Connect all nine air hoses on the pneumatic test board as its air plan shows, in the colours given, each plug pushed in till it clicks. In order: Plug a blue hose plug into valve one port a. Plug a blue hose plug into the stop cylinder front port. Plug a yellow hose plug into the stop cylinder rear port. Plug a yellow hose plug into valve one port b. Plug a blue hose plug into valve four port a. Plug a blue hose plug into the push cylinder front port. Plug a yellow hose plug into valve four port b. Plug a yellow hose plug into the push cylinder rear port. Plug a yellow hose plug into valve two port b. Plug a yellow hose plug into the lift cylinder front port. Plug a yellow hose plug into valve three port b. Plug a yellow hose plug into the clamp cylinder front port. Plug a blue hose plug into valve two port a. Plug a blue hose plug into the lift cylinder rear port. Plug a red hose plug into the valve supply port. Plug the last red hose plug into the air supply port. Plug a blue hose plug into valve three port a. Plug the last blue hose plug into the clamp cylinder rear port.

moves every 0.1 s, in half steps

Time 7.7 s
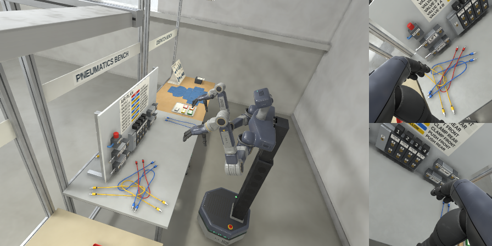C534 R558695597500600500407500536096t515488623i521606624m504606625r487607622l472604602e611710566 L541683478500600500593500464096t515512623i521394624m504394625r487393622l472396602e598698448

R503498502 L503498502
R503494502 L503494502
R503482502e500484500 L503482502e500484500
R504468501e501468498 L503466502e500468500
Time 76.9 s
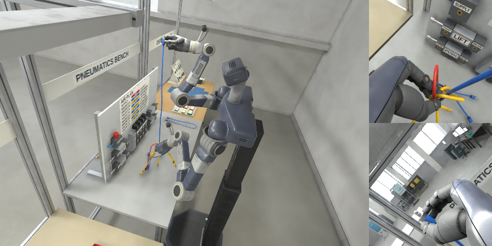C534 R482561518421501438438493578009t515535624i523559625m506559625r490543556l478542551e512633510 L490724504491573568582466547002t515467625i526454624m506445625r490457556l478458551e529715414

L510514466508502503500
L507518468506502502500
L505522470507500500500
L505524470507500500500
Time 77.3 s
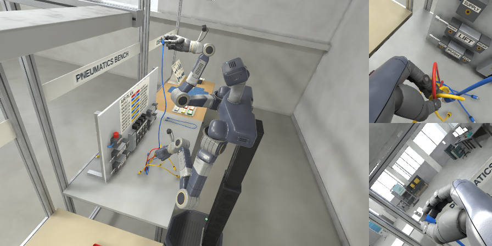C534 R482561518421501438438493578009t514535624i523559625m506559625r490543556l478542551e512633510 L492728496491568573583464543002t515467625i526454624m506446625r490457556l478458551e533711400

L504524469507502500500
L503524471507502500500
L503524471507502500500
L504524472507500500500t503471488
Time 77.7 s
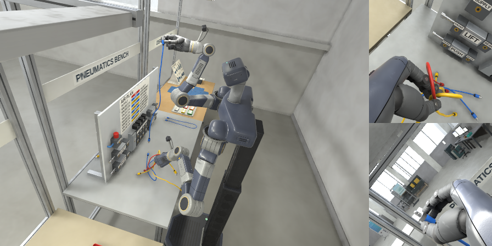C534 R482561518421501438438493578009t514535624i523559625m506559625r490543556l478542551e512633510 L492733490492564576583462541002t515467625i526454624m505446624r490457556l478458551e536703388

L503520473507500500500
L504512483
hold
hold
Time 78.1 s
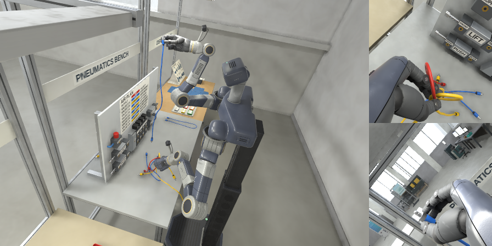C534 R482561518421501438438493578009t514535624i523559625m506559625r490543556l478542551e512633510 L492736486492562578583461539002t515467625i526454624m505447624r490457556l478458551e539699382

hold
hold
hold
hold
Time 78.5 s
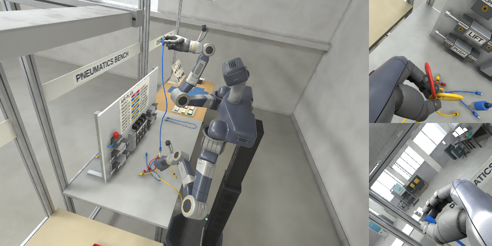C534 R482561518421501438438493578009t514535624i523559625m506559625r490543556l478542551e512633510 L492736486492562578583461539002t515467625i526454624m505447624r490457556l478458551e539699382

hold
hold
hold
hold
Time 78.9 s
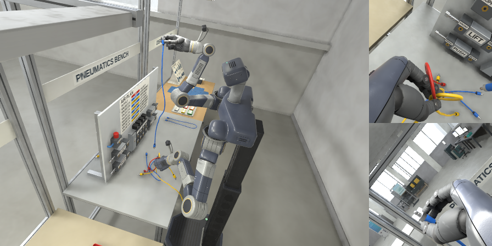C534 R482561518421501438438493578009t514535624i523559625m506559625r490543556l478542551e512633510 L492736486492562578583461539002t515467625i526454624m505447624r490457556l478458551e539699382

hold
hold
hold
hold
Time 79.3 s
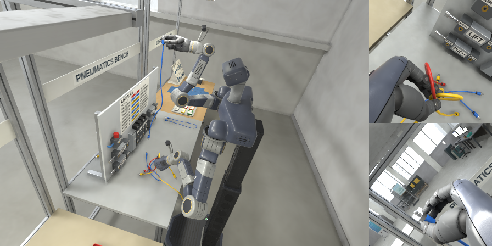C534 R482561518421501438438493578009t514535624i523559625m506559625r490543556l478542551e512633510 L492736486492562578583461539002t515467625i526454624m505447624r490457556l478458551e539699382

hold
hold
hold
hold
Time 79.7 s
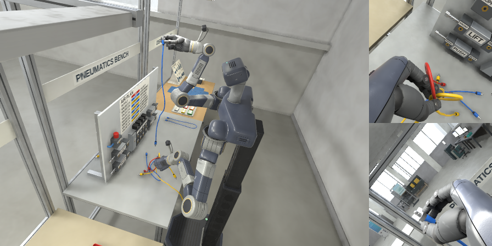C534 R482561518421501438438493578009t514535624i523559625m506559625r490543556l478542551e512633510 L492736486492562578583461539002t515467625i526454624m505447624r490457556l478458551e539699382

hold
hold
hold
hold
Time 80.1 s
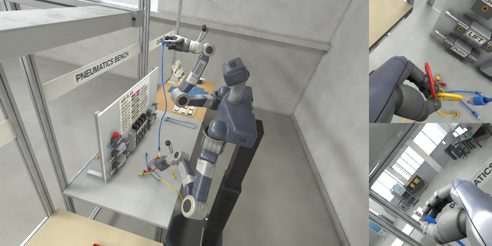C534 R482561518421501438438493578009t514535624i523559625m506559625r490543556l478542551e512633510 L492736486492562578583461539002t515467625i526454624m505447624r490457556l478458551e539699382

hold
hold
hold
hold
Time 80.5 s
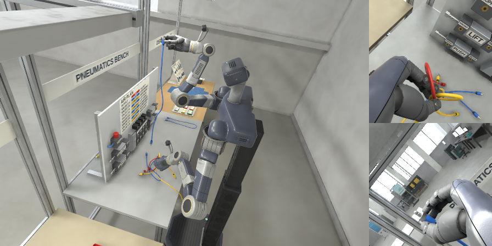C534 R482561518421501438438493578009t514535624i523559625m506559625r490543556l478542551e512633510 L492736486492562578583461539002t515467625i526454624m505447624r490457556l478458551e539699382

hold
hold
hold
hold
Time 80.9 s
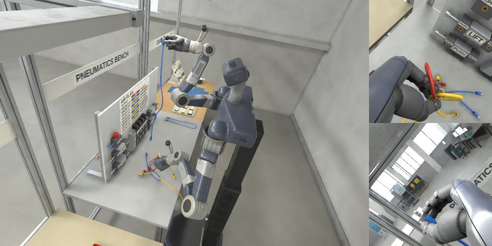C534 R482561518421501438438493578009t514535624i523559625m506559625r490543556l478542551e512633510 L492736486492562578583461539002t515467625i526454624m505447624r490457556l478458551e539699382

hold
hold
hold
hold
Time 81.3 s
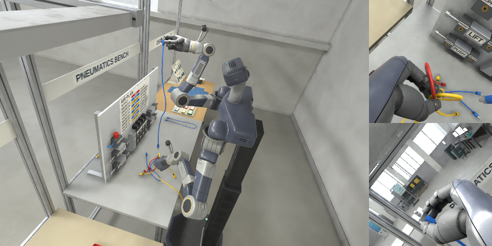C534 R482561518421501438438493578009t514535624i523559625m506559625r490543556l478542551e512633510 L492736486492562578583461539002t515467625i526454624m505447624r490457556l478458551e539699382

hold
hold
hold
hold
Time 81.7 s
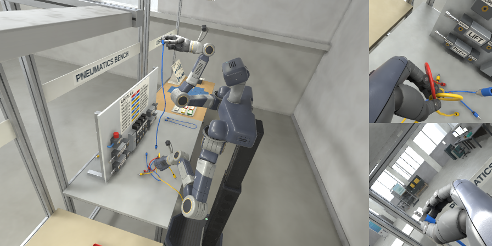C534 R482561518421501438438493578009t514535624i523559625m506559625r490543556l478542551e512633510 L492736486492562578583461539002t515467625i526454624m505447624r490457556l478458551e539699382

hold
hold
hold
hold
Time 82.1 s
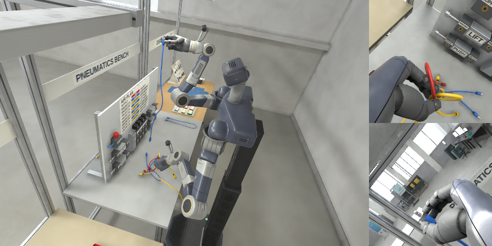C534 R482561518421501438438493578009t514535624i523559625m506559625r490543556l478542551e512633510 L492736486492562578583461539002t515467625i526454624m505447624r490457556l478458551e539699382

hold
hold
hold
hold
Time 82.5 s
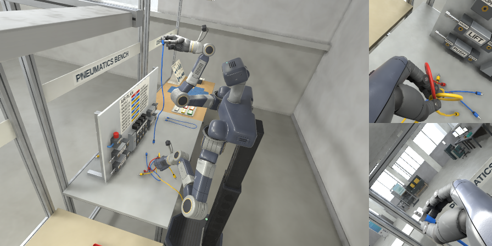C534 R482561518421501438438493578009t514535624i523559625m506559625r490543556l478542551e512633510 L492736486492562578583461539002t515467625i526454624m505447624r490457556l478458551e539699382

Rt502524491i499489496m499488494
hold
hold
hold
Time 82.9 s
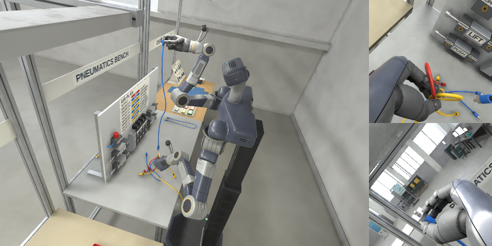C534 R482561518421501438438493578009t514535624i524559625m506559625r490543556l478542551e512633510 L492736486492562578583461539002t515467625i526454624m505447624r490457556l478458551e539699382

R517504535496510502500 L489520483492508502500
R531508569493522503500 L476542467484514502500
R539510586492528504500 L472552462483516503500
R540512591491530506500e493498524 L473552465483514503500
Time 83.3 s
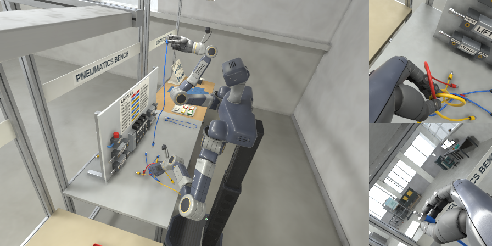C534 R488562533412496452452495588009t514535624i524559625m506559625r490543556l478542551e510633515 L487745479498569572588466535002t516467625i526454624m505447624r490457556l478458551e535694378

R539512593489530505500e502496497 L473554468482514502500
R540512591489530505500e508492477 L474556471481514504500e462478499
R541512590491530506500e508494481 L477560477482512502500e463490509
R540512591492530509500e502498494 L478562486482510502500e467502517
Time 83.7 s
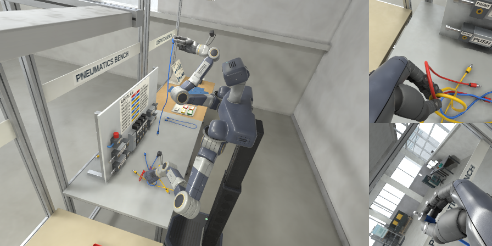C534 R496565554404489473473500596009t514535624i524559625m506559625r490543556l478542551e511631513 L481759473504579562591472530002t516468625i526454624m505447624r490457556l478458551e528689378

R539512593492532509500e498502506 L480564494483510503500e469512525
R538512595493532507500e490506522 L479566498483510503500
R538512595493532507500t504524490i498490496 L481566504483508503500
R537514592492532509500 L481566507484506502500
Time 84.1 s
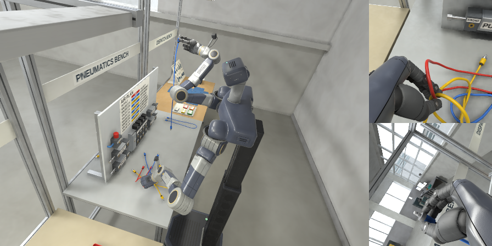C534 R503567574402482497496504600009t514535624i524559625m506559625r490543556l478542551e510631518 L476774473506586551594478526002t517467625i526454624m505448624r490457556l478458551e522693384

R537514589493530510500 L482568505484506502500
R533510580496528509500 L482566505484506502500e478526543
R521504548497518505500 L485558504486506503500e481522540
R509502516 L491546503489504502500e485518533
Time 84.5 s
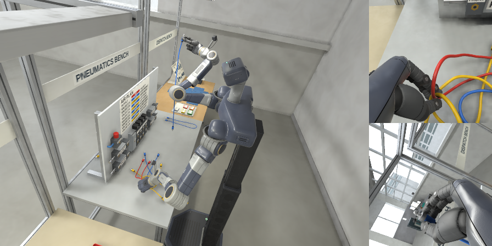C534 R508569589403477513511507599009t515535624i524559625m506559625r490543556l478542551e508634526 L473787473507590543595481524001t517467625i526454624m505447624r490457556l478458551e518698393

L496524499e492510519
L500506500
L503498499499500502500
R504498501
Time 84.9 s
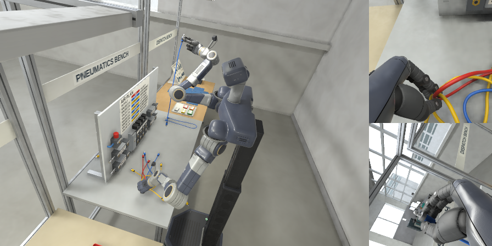C534 R508569588403477513512508599009t515535624i524559625m506559625r490543556l478542551e508634526 L472790473507591541595482524001t517467625i526454624m505447624r490457556l478458551e518699395

hold
L502500501
hold
Lt501474490i495508496m500509495
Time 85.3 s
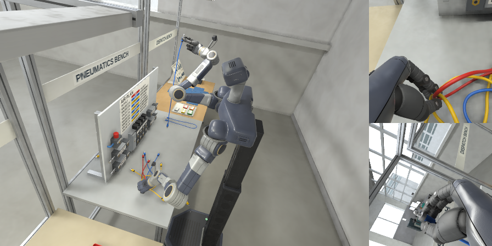C534 R508569589403477513512508599009t515535624i524559625m506559625r490543556l478542551e508634526 L472790473507591541595482524001t517467625i526454624m505447624r490457556l478458551e518700395

Lt499490496i498494501m501496499r500502504l501501503
Lt498511500i500477502m501480501r500504505
Lt498520500i499470501m500475501r500502509l501502507
Lt497523500i499475500m500476501r500501506
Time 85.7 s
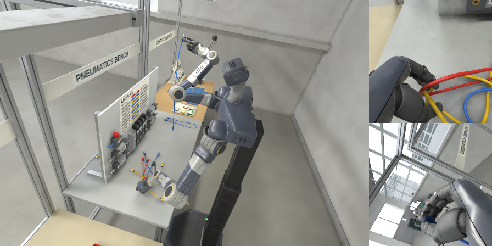C534 R508569589403477513512508599009t515535624i524559625m506559625r490543556l478542551e508634526 L472790473507591540596482524034t515478625i525431626m506426625r490460563l479460556e518700395

Lt499516499i497478497m500484499r500499504
L502498501t500509499i497485497m500491499r500500502l500500502
Lt500501501i497489498
Lt500498500m501499500
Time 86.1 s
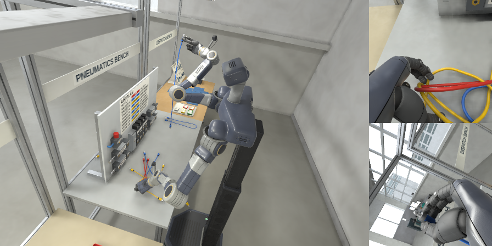C534 R508569589403477513512508599009t515535624i524559625m506559625r490543556l478542551e508634526 L472790473507591540595482524060t515489624i523416623m505413624r490460566l479461559e518700395

Lt500496501i498497501m501502501
Li499499501m502504501
Li499500501m502506500
Li500501501m502507500
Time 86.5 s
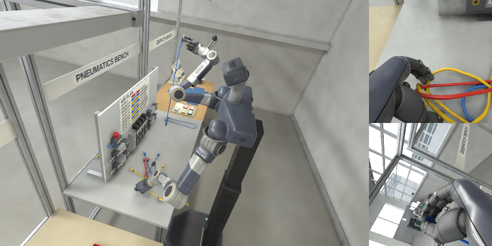C534 R508569589403477513512508599009t515535624i524559625m506559625r490543556l478542551e508634526 L472790473507591540595482524055t515486625i523417624m506415625r490460566l479461559e518700395

Li500501501m501508500
Li500500501m501507500
Li500499501m501507500
Li500498501
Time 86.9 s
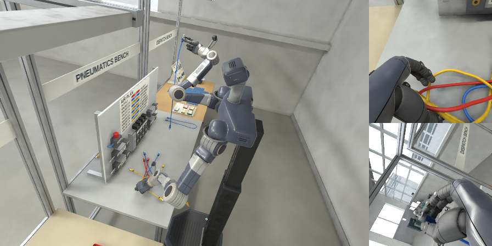C534 R508569589403477513512508599009t515535624i524559625m506559625r490543556l478542551e508634526 L472790473507591540596482524051t515486625i523421625m506419626r490460566l479461559e518700395

Li500498500m501506499
hold
Lm500506499
L502492497i500495500
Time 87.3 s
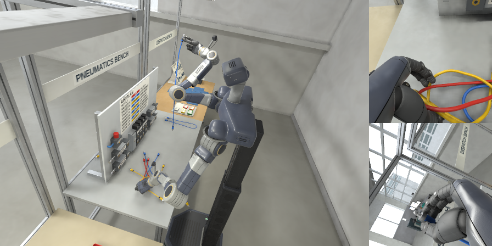C534 R508569589403477513512508599009t515535624i524559625m506559625r490543556l478542551e508634526 L472790473507591540595482524049t515486625i523423625m507421626r490460566l479461559e518700395

L499476490m500505499
L499456480
L500438471i500494501e487454462
L503426463496500499500
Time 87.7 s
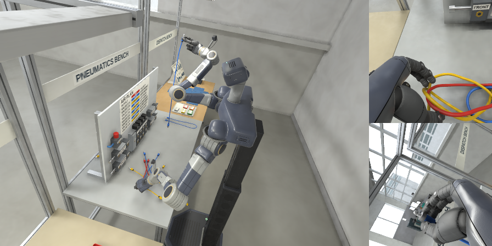C534 R508569589403477513512508599009t515535624i524559625m506559625r490543556l478542551e508634526 L471779468506591540596483524049t515485625i523423625m506421626r490460566l479461559e517694389

L507422457494502498500i500493501
L510422456492502497500i501493500
L511422454492502497500i501493500e490426460
L513422456492502497500i501493499e494422462
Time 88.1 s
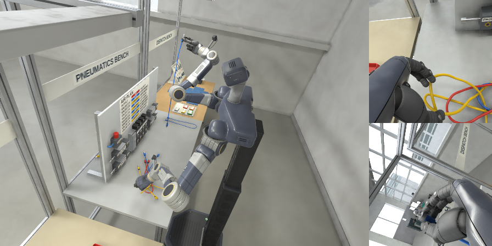C534 R508569588403477513512508599009t515535624i524559625m506559625r490543556l478542551e508634526 L473765459508593535596483524049t515485625i524421626m507421626r490460566l479461559e515679379

L512422453492500497500e499420466
L513422456491502499500i500500499m500499500e502418468
L513422456489502498500i500504500m500496500
L512438464492502497500m500496501
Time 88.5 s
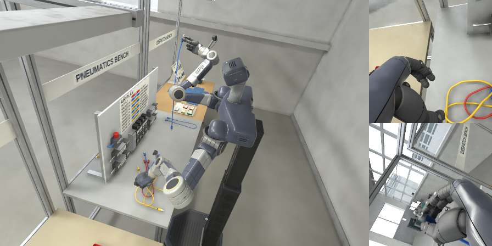C534 R508569588403477513512508599009t515535624i524559625m506559625r490543556l478542551e508634526 L475748449509595529596483524050t515485625i524417625m507423625r490460566l479461559e516661372

L507468483i500503501
hold
Ri498489496 L502500501
hold
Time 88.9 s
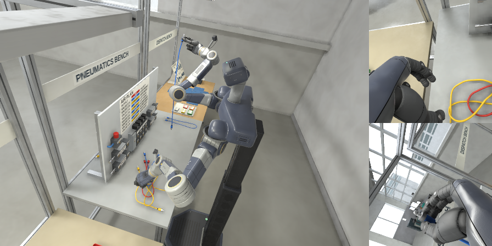C534 R508569588403477513512508599009t515535624i524559625m506559625r490543556l478542551e508634526 L476744446511596528596483524050t515485625i524420626m507421626r490460566l479461559e518657371

hold
hold
hold
hold
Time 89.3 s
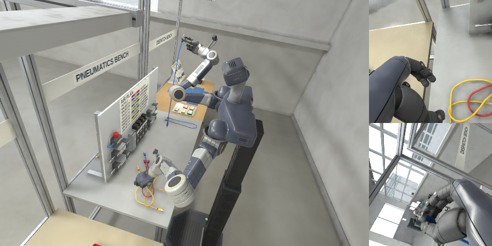C534 R508569588403477513512508599009t515535624i524559625m506559625r490543556l478542551e508634526 L476744446510596528596483524050t515485625i524420626m507421626r490460566l479461559e518657371

hold
hold
hold
L469478518493490507500e462502525
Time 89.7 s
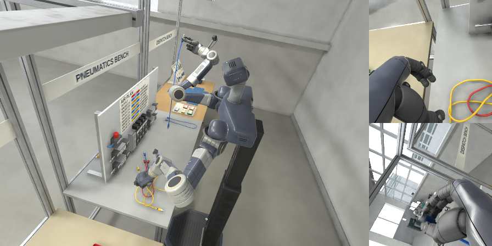C534 R508569588403477513512508599009t515535624i524559625m506559625r490543556l478542551e508634526 L475743446510596527595483525050t515485625i524420626m507421626r490460566l479461559e518657371

L437460533483480515500e426510554
L424452538478476514500e414506568
L423450533480474513500e422498571
L433440511479472510500e440482558
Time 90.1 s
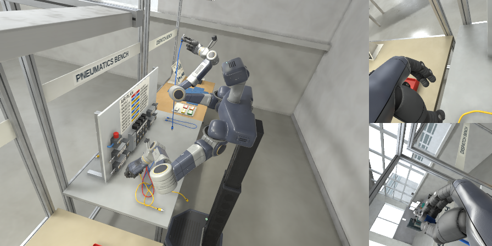C534 R508569589403478513512508599009t515535624i524559625m506559625r490543556l478542551e508634526 L459735452497599515591496541050t515485625i524420626m507421626r490460566l479461559e501658383

L446434481479472503500e461468541
L465432448483474496500e489458509
L483436424489476491500e514454478
Re500504500 L495440413493482488500e533456462
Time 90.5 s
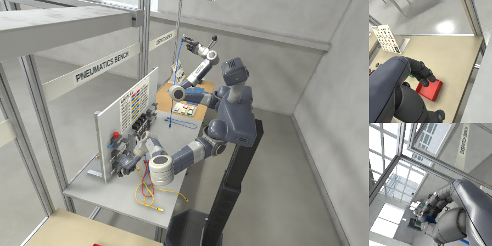C534 R508569589403477513512508599009t515535624i524559625m506559625r490543556l478542551e508634526 L450719440499600501580500560050t515485625i524420626m507421626r490460566l479461559e499649386

L503440413495488489500e545454453
L509440415496494492500e554454454
L515440416e565458452
L520438420497504501500e575464452
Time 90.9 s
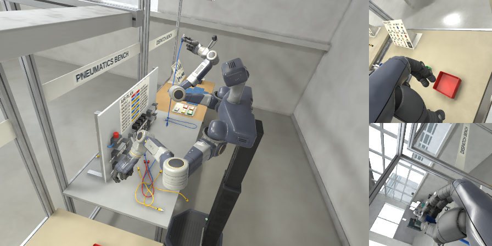C534 R508569588403478513512508599009t515535624i524559625m506559625r490543556l478542551e508634526 L452706421504600499578498563050t515485625i524420626m507421626r490460566l479461559e511639375

L526436421498508503500e590458452
L532436423498512506500
L534434424497516508500
L534436427497518508500
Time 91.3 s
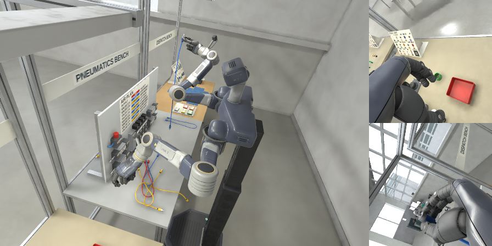C534 R508569588403477513512508599009t515535624i524559625m506559625r490543556l478542551e508634526 L457694405499600497583502556050t515485625i524420626m507421626r490460566l479461559e534631365

L530444436500516507500e603518475
Rt503523491i497488495 L518466462499510504500e559532484
Le516516494
L499498502
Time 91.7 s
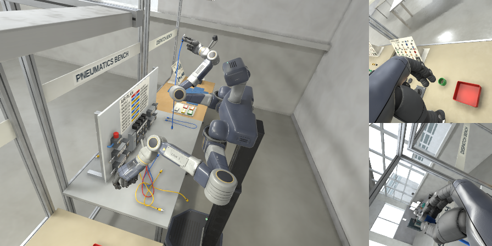C534 R508569588403477513512508599009t515535624i523559625m506558625r490543556l478542551e508634526 L461686396496600497587505549050t515485625i524420626m507421626r490460566l479461559e548634361

hold
hold
hold
R510502499 L507502500
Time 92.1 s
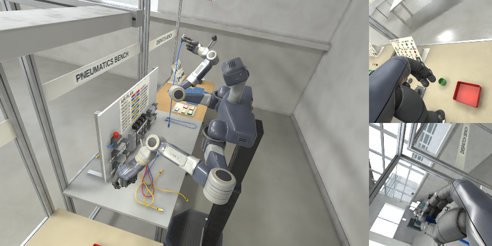C534 R508569588403477513512508599009t515535624i523559625m506558625r490543556l478542551e508634526 L460686396496600497587505550050t515485625i524420626m507421626r490460566l479461559e548634361

R507514500e500518500 L506512502e497514501
R503528502e500534500 L503526502e497530501
R501540503e500544500 L501538503e497542501
R502548504e498550499 L501548503e497548501
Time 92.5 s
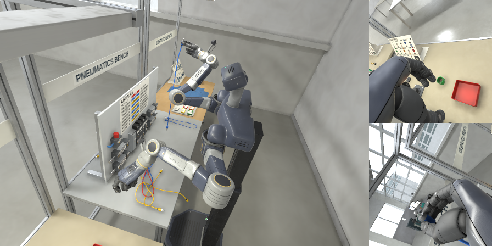C534 R508577588403477513512508599009t515535624i523559625m506558625r490543556l478542551e508640526 L461693396496600497587505550050t515485625i524420626m507421626r490460566l479461559e548640361

R503556502e498556499 L503556502e498552499
R505552503e498554499 L503552502e498550499
R506548502e499550497 L504546501e498548499
R506542502e499546497 L503540502e498544499
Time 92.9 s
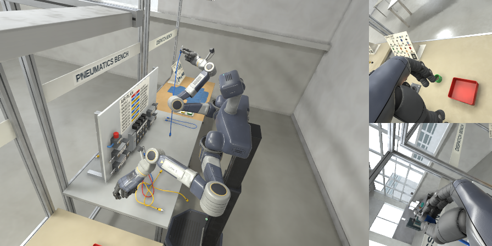C534 R508588588403477513512508599009t515535624i523559625m506558625r490543556l478542551e508651525 L461705396496600497587505550050t515485625i524420626m507421626r490460566l479461559e548651361

R505544503e500546500 L503542502e497544501
R505544503e500548500 L503544502e497544501
R503544502e500548500 L503542502e498546499
R503544502e500546500 L503542502e498544499
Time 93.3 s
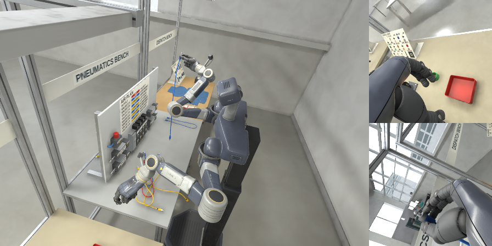C534 R508597588403477513512508599009t515535624i523559625m506558625r490543556l478542551e508661525 L461714396496600497587505550050t515485625i524420626m507421626r490460566l479461559e548661361

R503540502e500542500 L502538501e498540499
R505538503e500542500 L503536502e497540501
R505534503e500538500 L503532502e499538502
R503524502e502530501 L503524502e499530502
